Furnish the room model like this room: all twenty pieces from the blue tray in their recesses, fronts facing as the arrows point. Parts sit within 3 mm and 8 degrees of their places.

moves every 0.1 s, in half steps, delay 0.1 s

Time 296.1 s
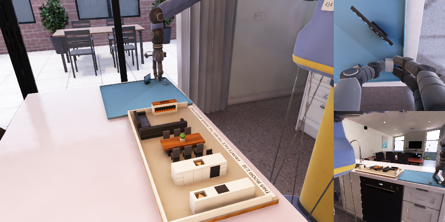C527 R485624613499600503477497597014t500480676i515517679m485518678e575492650

R504450496500506500500
R506424484500518502500
R507410470500528502500
R509414446498534500500
R510426422498536500500
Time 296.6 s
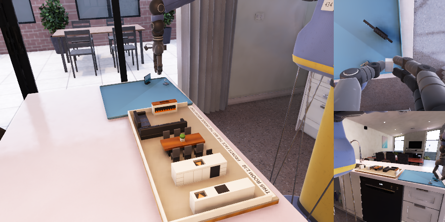C527 R485611610498600503488497599014t500480676i515517679m485518678e579491653

R512450406500536500500
R514468396500536500500
R515484392498536500500e453484465
R517492390498536500500e451484463
R517496390498536500500e449486459
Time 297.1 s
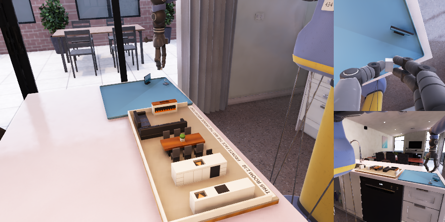C527 R488599585498600502522498597014t500480676i515517679m485518678e572486647

R517498392498536500500e449490457
R515496392498536502500e449494455
R515496390498536502500e449492453
R517498390498536502500e445494445
R517498390498536502500e445492441
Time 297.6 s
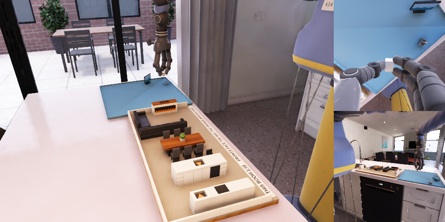C527 R492599556498600502554499584014t500480676i515517679m485518678e557482634

R517496390498536502500e444486435
R517496390498536502500e442472423
R515496392498536502500e444470419
R515496390498536502500
R517498390498536500500
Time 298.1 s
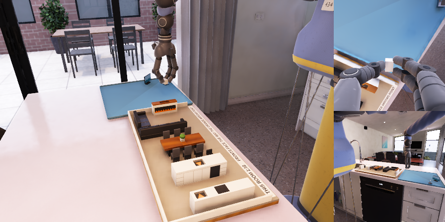C527 R495599529497600503576500564014t500480676i515517679m485518678e541476614

R517496392498536500500
R515496392500536502500e452480403
R515498392500536502500e455464393
R515494390500536502500e462476401
R517496390500536502500e464502405
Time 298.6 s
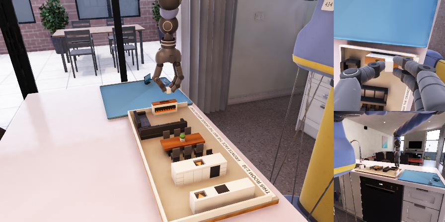C527 R499599497497600504595501532014t500480676i515517679m485518678e527471588

R517498390500536502500e466510403
R517498392500536502500e471494393
R517498392500536502500e479476386
R515496390500536502500e483486392
R517496392500536502500e484510400
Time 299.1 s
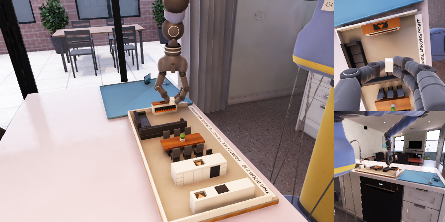C527 R502599467497600506600503498014t500480676i515517679m485518678e519468558

R517496390500536502500e487512396
R515498392500536502500e497488388
R517498392500534502500e503488386
R517494392500534502500e503506394
R517496390500536500500e504524398
